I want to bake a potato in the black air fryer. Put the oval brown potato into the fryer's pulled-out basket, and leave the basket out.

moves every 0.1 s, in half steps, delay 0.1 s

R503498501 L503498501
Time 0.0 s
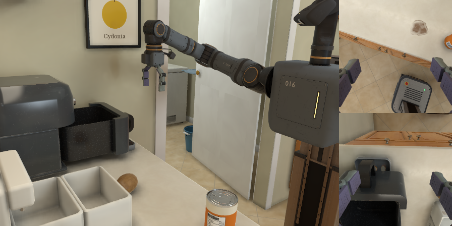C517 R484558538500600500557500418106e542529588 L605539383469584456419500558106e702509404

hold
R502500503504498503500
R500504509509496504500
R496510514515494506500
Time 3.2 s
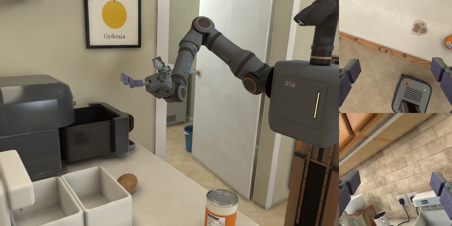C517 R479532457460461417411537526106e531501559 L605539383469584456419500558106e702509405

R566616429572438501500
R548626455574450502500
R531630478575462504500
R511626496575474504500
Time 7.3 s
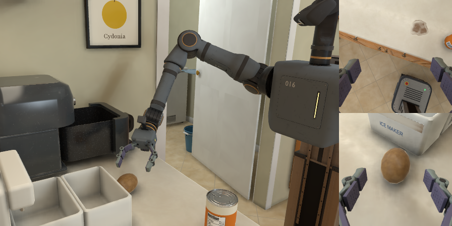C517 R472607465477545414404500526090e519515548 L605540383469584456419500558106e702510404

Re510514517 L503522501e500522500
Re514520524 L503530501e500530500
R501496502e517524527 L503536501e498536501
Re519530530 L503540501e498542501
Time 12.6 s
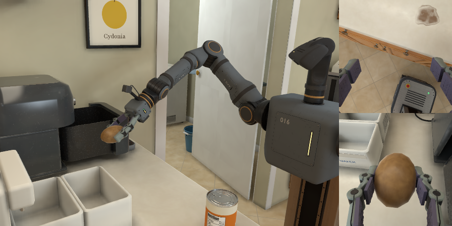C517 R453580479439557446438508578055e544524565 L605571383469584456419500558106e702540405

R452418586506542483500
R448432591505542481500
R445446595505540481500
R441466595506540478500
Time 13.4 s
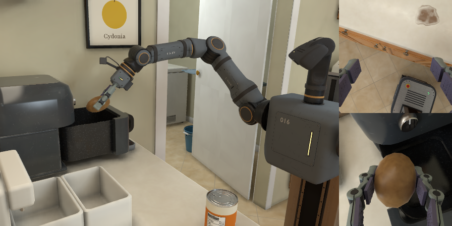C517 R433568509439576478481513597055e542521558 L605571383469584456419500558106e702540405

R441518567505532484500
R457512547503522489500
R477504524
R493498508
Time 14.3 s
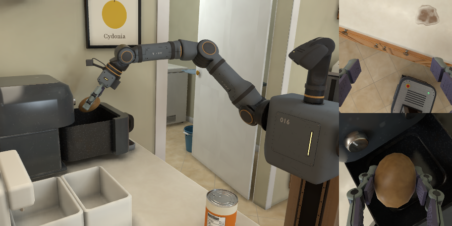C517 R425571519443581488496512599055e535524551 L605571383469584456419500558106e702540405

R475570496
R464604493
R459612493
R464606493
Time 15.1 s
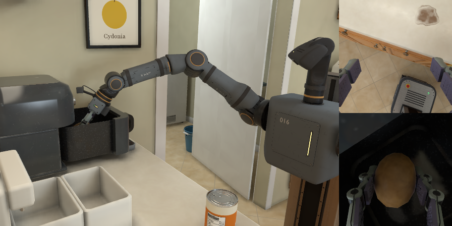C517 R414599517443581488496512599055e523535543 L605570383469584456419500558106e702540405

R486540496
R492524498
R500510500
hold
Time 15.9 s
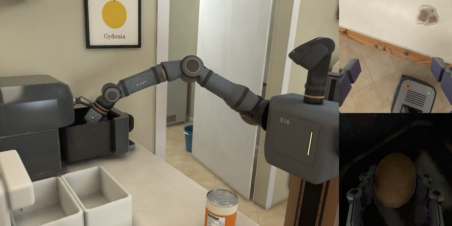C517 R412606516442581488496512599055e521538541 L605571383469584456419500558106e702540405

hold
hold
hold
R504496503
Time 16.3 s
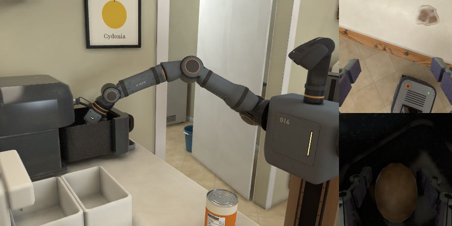C517 R412607516443581489496511599083e521539541 L605571383469584456419500558106e702540405

R505490502
R514466504
R524438505
R533406507
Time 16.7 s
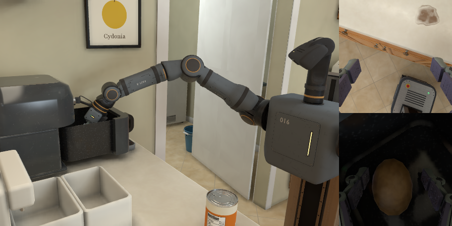C517 R413603516443581489496511599083e522536543 L605571383469584456419500558106e702540405

R542388509
R544378512498500501500
R545378519497498504500
R538382536494496510500
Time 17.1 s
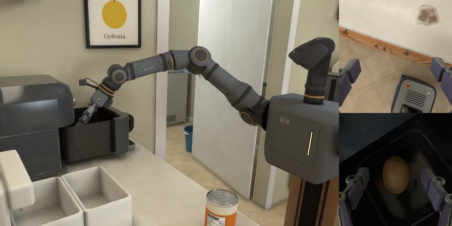C517 R420581518441580487496512599083e530528549 L605571383469584456419500558106e702540405

R532392553491492517500
R522408568487490521500
R515428567486490524500
R507456549489492518500
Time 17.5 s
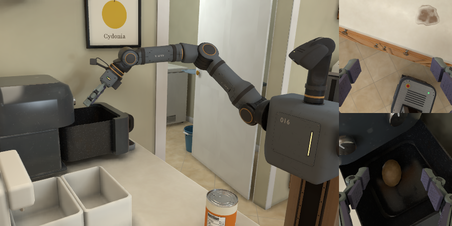C517 R424567528434572480489518598083e539529565 L605570383469584456419500558106e702540405

R502478524494496510500
hold
hold
R503498498
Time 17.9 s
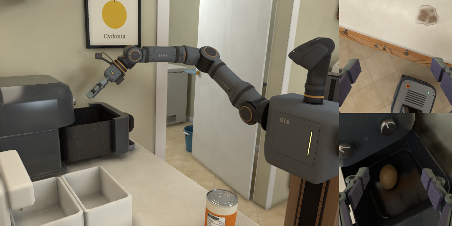C517 R424565531431569476487520597083e540531570 L605571383469584456419500558106e702540405

hold
hold
hold
hold
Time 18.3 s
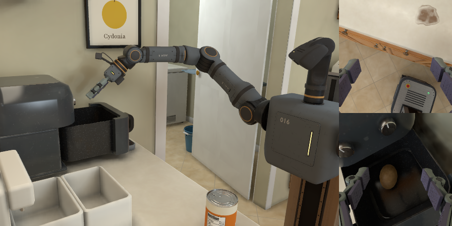C517 R424565531431569477487520597083e540531570 L605570383469584456419500558106e702540405

hold
hold
hold
hold
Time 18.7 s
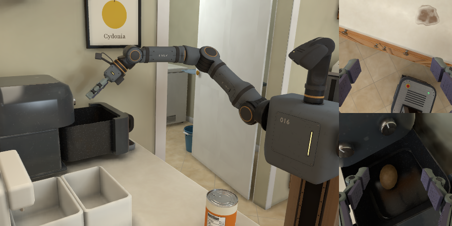C517 R424565531431569477487520597083e540531570 L605571383469584456419500558106e702540405

hold
hold
hold
hold
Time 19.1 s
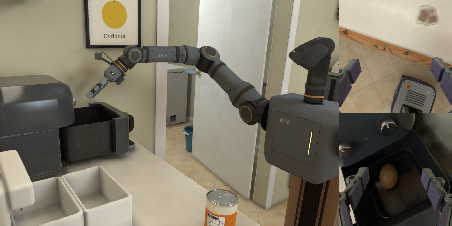C517 R424565531431569477487520597083e540531570 L605570383469584456419500558106e702540405

done
